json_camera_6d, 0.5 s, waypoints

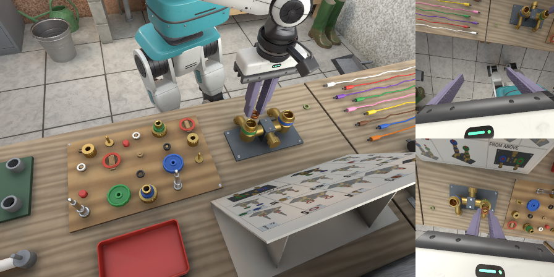R 113 -71 596, -5 56 83, -95 23 -22, 21. L 306 -469 638, -6 56 83, -82 45 -36, 128. Base. Camera 1429, 6 -56 -83
{"right": {"position": [0.113, -0.071, 0.596], "rotation": [0.314, 0.797, -0.515, -0.948, 0.232, -0.218], "gripper": 0.021}, "left": {"position": [0.306, -0.469, 0.638], "rotation": [0.568, 0.701, -0.431, -0.821, 0.446, -0.357], "gripper": 0.128}, "base": [0.000, 0.000, 0.000]}

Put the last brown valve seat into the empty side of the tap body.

{"right": {"position": [0.111, -0.054, 0.619], "rotation": [0.313, 0.798, -0.515, -0.948, 0.232, -0.218], "gripper": 0.000}, "left": {"position": [0.306, -0.468, 0.638], "rotation": [0.568, 0.701, -0.431, -0.821, 0.446, -0.357], "gripper": 0.128}, "base": [0.000, 0.000, 0.000]}
